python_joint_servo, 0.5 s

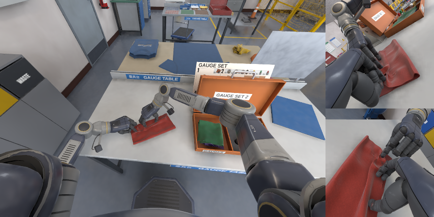R joints 1 71 -89 54 110 -66 -74, 453 113 17, -1 0 -100, -46 89 0, 52, tips 15 13 125, 24 80 126, 6 80 125, -10 40 66, -21 40 59. L joints 105 40 -104 98 103 -63 -80, 392 192 21, 23 -44 -87, -41 77 -49, 0, tips 21 -44 81, 18 -48 125, 6 -44 74, -10 -40 66, -22 -39 60. Torso joints 552. Base. Head 5 52. Camera 108 8 606, 61 5 -79, 9 -100 0
right.servo_j([0.016, 1.235, -1.553, 0.950, 1.915, -1.148, -1.288])
right.gripper.move(0.052)
right.move_thumb(0.015, 0.013, 0.125)
right.move_index(0.024, 0.080, 0.126)
right.move_middle(0.006, 0.080, 0.125)
right.move_ring(-0.010, 0.040, 0.066)
right.move_little(-0.021, 0.040, 0.059)
left.servo_j([1.841, 0.691, -1.822, 1.716, 1.797, -1.092, -1.403])
left.gripper.move(0.000)
left.move_thumb(0.021, -0.044, 0.081)
left.move_index(0.018, -0.048, 0.125)
left.move_middle(0.006, -0.044, 0.074)
left.move_ring(-0.010, -0.040, 0.066)
left.move_little(-0.022, -0.039, 0.060)
torso.move(0.552)
base.move(0.000, 0.000, 0.000)
head.move(0.088, 0.908)

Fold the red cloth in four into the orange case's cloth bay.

right.servo_j([0.013, 1.228, -1.552, 0.941, 1.913, -1.146, -1.297])
right.gripper.move(0.053)
right.move_thumb(0.015, 0.013, 0.124)
right.move_index(0.024, 0.081, 0.126)
right.move_middle(0.007, 0.081, 0.125)
left.servo_j([1.840, 0.691, -1.820, 1.713, 1.799, -1.094, -1.406])
left.move_index(0.017, -0.048, 0.124)
left.move_ring(-0.010, -0.040, 0.067)
left.move_little(-0.022, -0.038, 0.060)
